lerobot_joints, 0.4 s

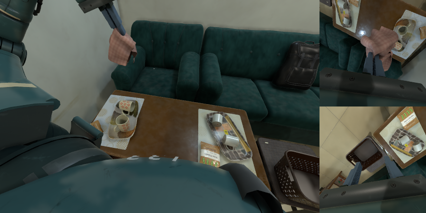R joints 112 66 -98 90 -81 101 -145, 462 -403 964, 1 0 -100, 20 98 0, 60. L joints 100 76 -57 106 -75 110 -115, 390 365 1085, 29 -18 -94, -43 85 -29, 3. Torso joints 282. Base. Head 32 49. Camera 96 41 1207, 56 35 -75, 52 -85 0
{"right_j1.pos": 111.7, "right_j2.pos": 66.1, "right_j3.pos": -98.0, "right_j4.pos": 90.0, "right_j5.pos": -81.4, "right_j6.pos": 101.2, "right_j7.pos": -144.5, "right_grip.pos": 54, "left_j1.pos": 99.8, "left_j2.pos": 75.8, "left_j3.pos": -56.6, "left_j4.pos": 106.4, "left_j5.pos": -74.6, "left_j6.pos": 110.3, "left_j7.pos": -115.1, "left_grip.pos": 3, "t1.pos": 282.1, "forward.pos": 0.0, "left.pos": 0.0, "turn_left.pos": 0.0, "pan.pos": 31.5, "tilt.pos": 48.6}

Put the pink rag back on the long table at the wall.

{"right_j1.pos": 111.7, "right_j2.pos": 66.2, "right_j3.pos": -98.0, "right_j4.pos": 90.0, "right_j5.pos": -81.4, "right_j6.pos": 101.3, "right_j7.pos": -144.5, "right_grip.pos": 54, "left_j1.pos": 99.8, "left_j2.pos": 75.8, "left_j3.pos": -56.5, "left_j4.pos": 106.4, "left_j5.pos": -74.6, "left_j6.pos": 110.3, "left_j7.pos": -115.2, "left_grip.pos": 0, "t1.pos": 282.1, "forward.pos": -3.2, "left.pos": 7.2, "turn_left.pos": 3.1, "pan.pos": 31.5, "tilt.pos": 48.6}
